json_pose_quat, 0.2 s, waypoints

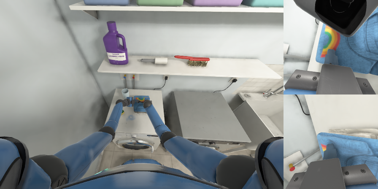R 692 -50 93, 71 0 -71, -71 0 -71, 0. L 692 58 96, 56 -59 -58, -72 0 -70, 0. Base. Camera 107 0 912, 63 0 -77, 0 -100 0
{"right": {"position": [0.692, -0.050, 0.093], "rotation": [0.272, -0.652, 0.654, -0.271], "gripper": 0.000}, "left": {"position": [0.692, 0.058, 0.096], "rotation": [0.048, -0.540, 0.705, -0.457], "gripper": 0.000}, "base": [0.000, 0.000, 0.000]}

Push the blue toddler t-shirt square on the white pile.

{"right": {"position": [0.691, -0.050, 0.091]}, "left": {"position": [0.693, 0.058, 0.094]}}
